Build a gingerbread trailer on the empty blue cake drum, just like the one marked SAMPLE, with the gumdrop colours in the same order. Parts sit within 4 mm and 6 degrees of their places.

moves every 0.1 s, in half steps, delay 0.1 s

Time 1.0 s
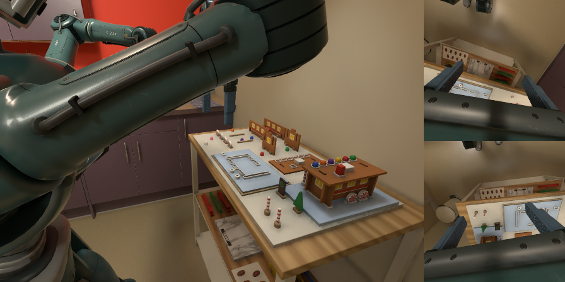C522 R500535377500600500459500591110e509490303 L448541430501600500459500591110e378479456

hold
R500506500 L500506500
R500520500e500518500 L500520500e500518500
R500534500e500536500 L500534500e500536500
R500540500e498544500 L500540500e500544498
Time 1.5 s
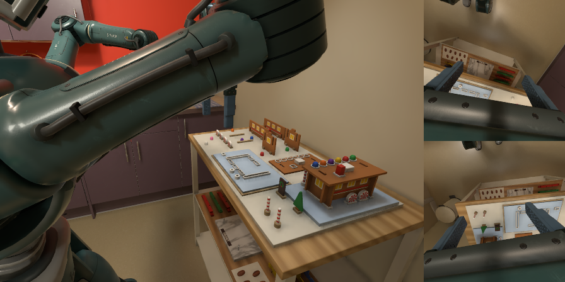C522 R500538377500600500459501591110e509492303 L448544430501600500459500591110e378480456

R500532500e498534500 L500530500e500534498
R500516500e500518500 L500516500e500518500
hold
R500500500 L500502500
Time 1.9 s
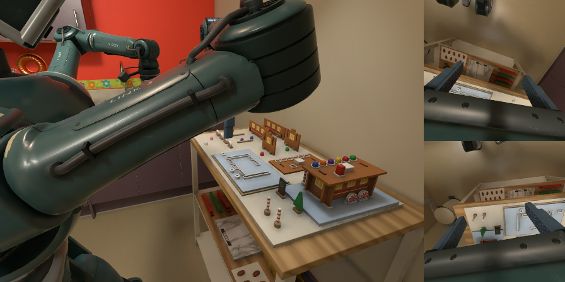C522 R500543377500600500459500591110e509499303 L448549430501600500459500591110e378487456

hold
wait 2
B500501499
B501504497
B503507495
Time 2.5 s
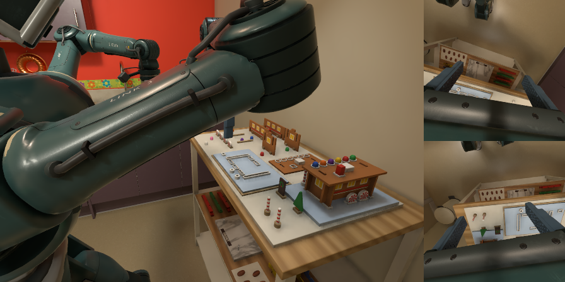C522 R500543377500600500459500591110e509499303 L448549430501600500459500591110e378487456

B504511493
B505514491
B506518488
B507521486
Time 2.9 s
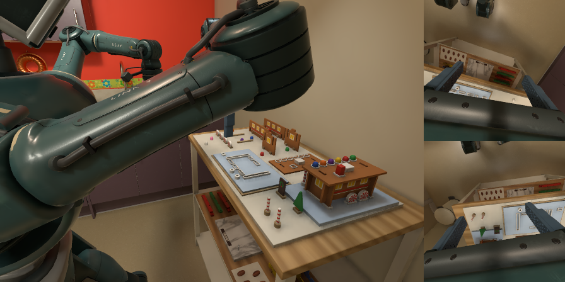C522 R501543379500600500461500592110e508499305 L450549434501600500461500592110e380487461

B508524484
B510526483
B511528481
B511530479
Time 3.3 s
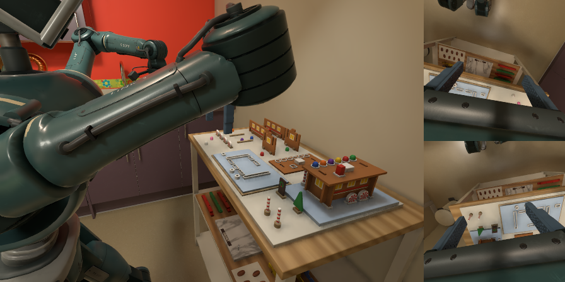C522 R502543385500600500465500594110e506499311 L453549442501600500465500594110e385487472

B511533478
B512535477
B514537476
B514538474
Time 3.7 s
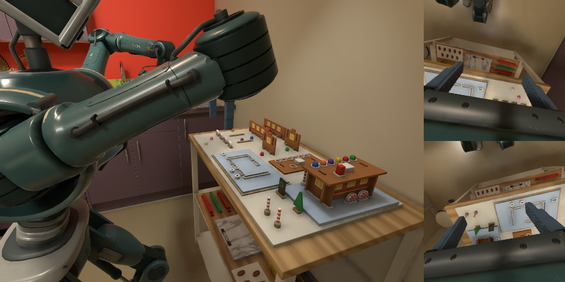C522 R504543393500600500471500596110e503499319 L459549453501600500471500596110e393487488

B514539474
B514539473
B515540473
B515540473
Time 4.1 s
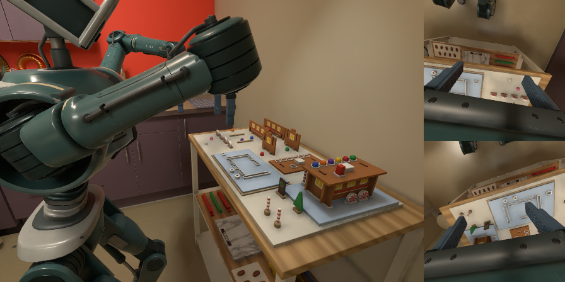C522 R507543403500600500478500598110e500499329 L467549466501600500478500598110e403487505

B515540473
B515540473
B515539474
B514538474
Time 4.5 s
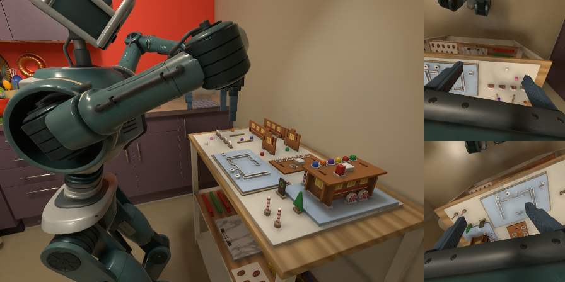C522 R511543412500600500486500599110e499499339 L476549478501600500486500599110e416487523

B513537475
B513536476
B512534477
B512532478
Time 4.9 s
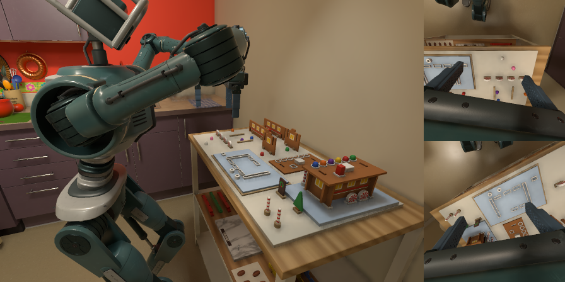C522 R515543421500600500494500600110e498499349 L485549490501600500493500600110e429487538

B511530480
B510527482
B508524484
B507522486
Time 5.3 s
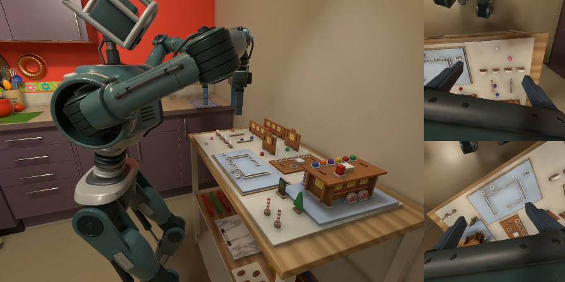C522 R519543428500600499500501600110e498499357 L494549498501600500499500600110e440487550

B507519487
B506516489
B504512492
B503509494
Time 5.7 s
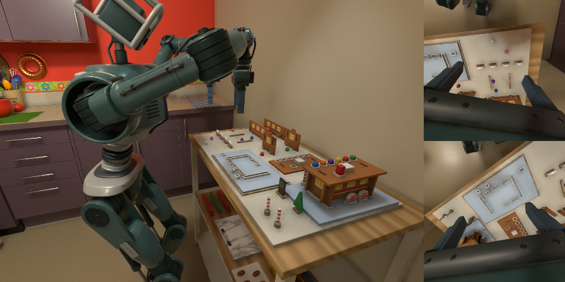C522 R522543432500600499503501600110e498499362 L499549503501600500503500600110e447487557

B502505496
hold
hold
hold
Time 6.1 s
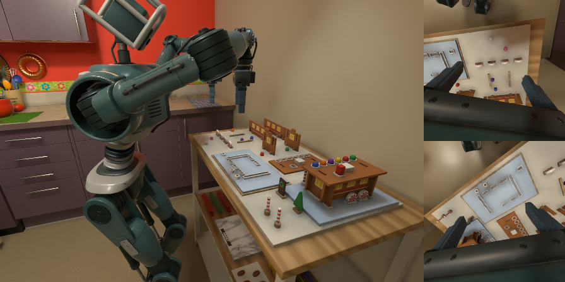C522 R523544433500600499505501600110e498499363 L501549505501600500504500600110e450487559

hold
hold
hold
hold
R502502498500496500500
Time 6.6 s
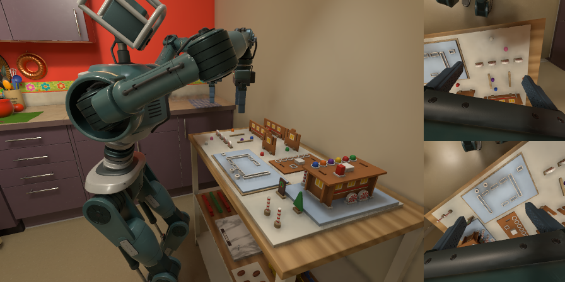C522 R523543433500600500505500600110e498499363 L501549504501600500504500600110e450487559

R505506493500490500460
R511514486500482500460
R515520481500474500460
R518522476500468500460
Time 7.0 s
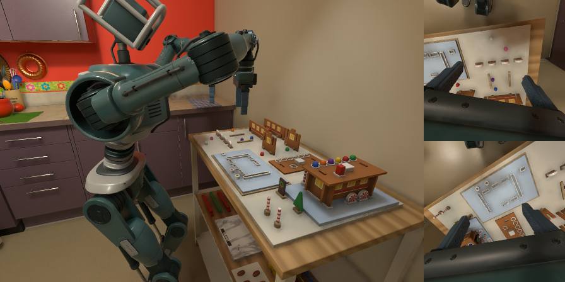C522 R525545431500600500495500600094e498500362 L501549505501600500504500600110e450487559

R519524474500466500460
R521526473500466500460
R519526474500466500460
R519524474500464498463
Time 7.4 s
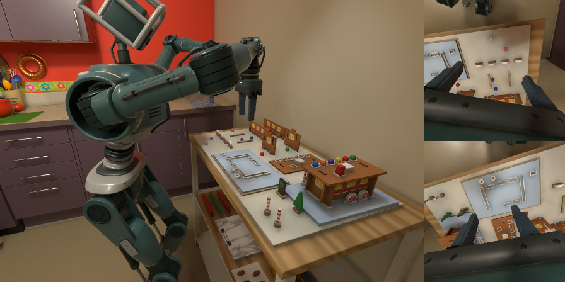C522 R529551426500600500471500596058e499505358 L501549504501600500504500600110e450487559

R519524474500464500500
R521524473500466500500e499514486
R521524471500466500500e497510484
R519524474500464498500e496514482
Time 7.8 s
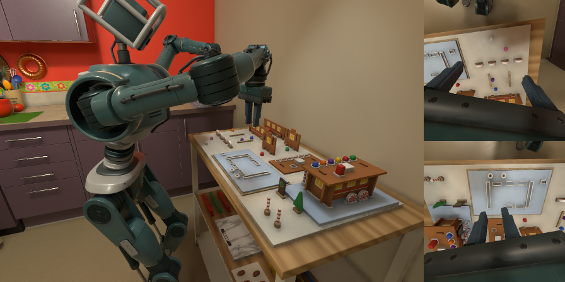C522 R533556420500600500447500585026e499509355 L501549504501600500504500600110e450487559

R519526474500464500500
R519526474500464500500
R521526473500466500500
R521524473500466500500
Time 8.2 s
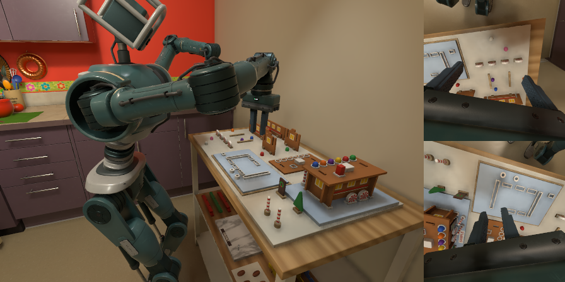C522 R537561415500600500427500568026e498513351 L501549505501600500504500600110e450487559

R519524474500466500500
R519524474500464498500
R519524472500464498500
R519526472500464500500
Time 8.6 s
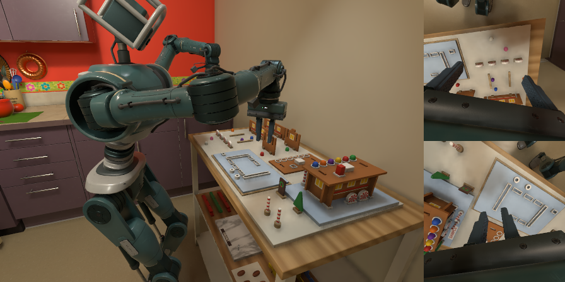C522 R541566409500600500412500547026e498517348 L501549505501600500504500600110e450487559

R519526474500466500500
R521526473500466500500
R521524473500464500500e496504493
R519524474500464500500e496506493
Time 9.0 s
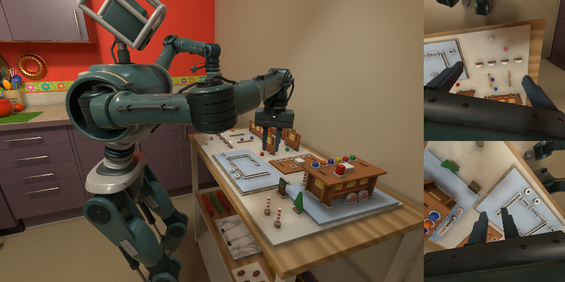C522 R545572403500600500403500524026e497521346 L501549505501600500504500600110e450487559

R519522474500464498500
R519524474500466498500
R519526474500466500500
R519528474500466500500
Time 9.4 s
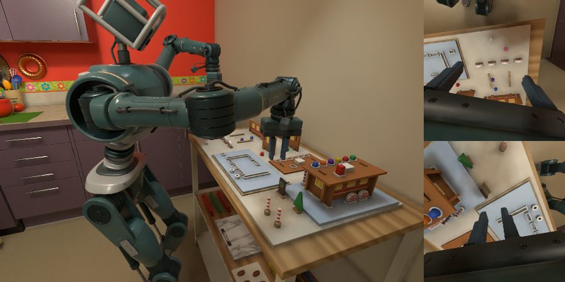C522 R549577398500600500400500498026e496523344 L501549504501600500504500600110e450487559

R519530474500466500500
R518534476500468498500
R515538481500474500500
R508536488498484500500
